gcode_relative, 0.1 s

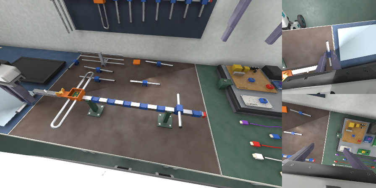R 550 -285 273, 0 0 -100, 0 -100 0, 128. L 335 509 77, 0 14 -99, 1 99 14, 19. Base. Head 8 52. Camera 145 10 435, 61 9 -78, 14 -99 0

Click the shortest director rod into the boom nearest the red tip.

T2 G91 G1 X0.3 Y-7.4 Z16.4 A-0.3 B0.1 C0.0 S0.0
